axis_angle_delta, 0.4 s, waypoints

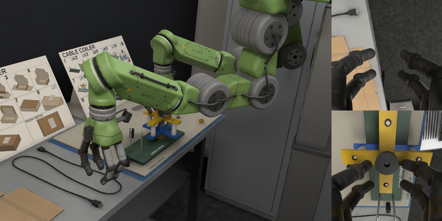R 419 35 140, 0 0 -100, -99 10 0, 43, tips 18 -29 147, 18 29 147, -18 29 147, -18 -29 147. L 336 565 202, 1 0 -100, -96 28 -1, 35, tips 18 25 147, 18 -25 147, -18 -25 147, -18 25 147. Base. Camera -95 1259 737, 34 -85 -41, -91 -40 7

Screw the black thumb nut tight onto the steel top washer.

right position: -1.5 -0.6 0.0; rotation: 0.00 0.00 1.00 52.3; thumb: 0.0 0.0 0.0; index: 0.0 0.0 0.0; middle: 0.0 -0.1 -0.1
left position: 0.0 0.0 0.0; gripper: 3.5; thumb: 0.0 0.0 0.0; index: 0.0 0.0 0.0; middle: 0.0 0.1 0.0; ring: 0.0 0.0 0.0
base: 0.0 0.0 0.0
